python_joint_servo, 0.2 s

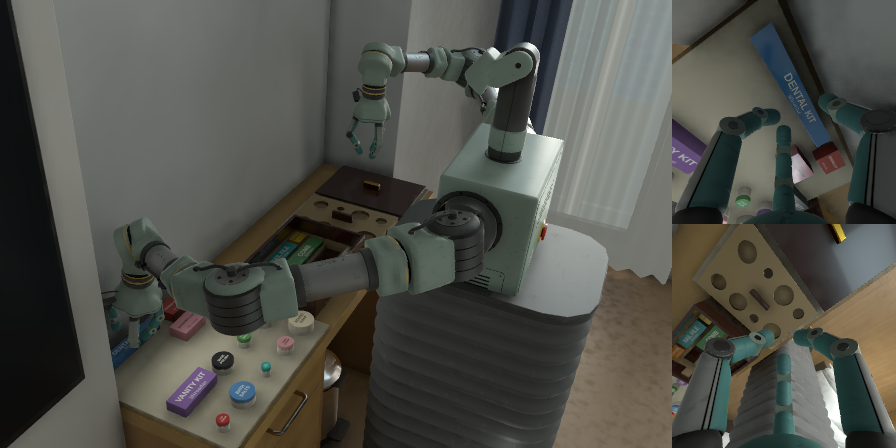R joints 108 64 -95 115 -119 119 -9, 419 -337 228, 0 0 -100, -94 -34 0, 26, tips 0 -21 147, 18 10 147, -18 10 147. L joints 81 47 -87 72 108 -91 -128, 610 376 62, 14 0 -99, 99 0 14, 36, tips 0 50 147, 11 -7 147, -12 -7 147. Torso joints 361. Base. Camera -150 1165 985, 34 -78 -52, -90 -42 5
right.servo_j([1.886, 1.122, -1.662, 2.008, -2.073, 2.074, -0.159])
right.gripper.move(0.026)
right.move_thumb(0.000, -0.021, 0.147)
right.move_index(0.018, 0.010, 0.147)
right.move_middle(-0.018, 0.010, 0.147)
left.servo_j([1.408, 0.820, -1.524, 1.248, 1.893, -1.590, -2.229])
left.gripper.move(0.036)
left.move_thumb(0.000, 0.050, 0.147)
left.move_index(0.011, -0.007, 0.147)
left.move_middle(-0.012, -0.007, 0.147)
torso.move(0.361)
base.move(0.000, 0.000, 0.000)

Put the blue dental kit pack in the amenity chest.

right.move_thumb(0.000, -0.022, 0.147)
left.servo_j([1.393, 0.816, -1.523, 1.240, 1.881, -1.574, -2.239])
left.move_thumb(0.000, 0.051, 0.147)
left.move_index(0.012, -0.007, 0.147)
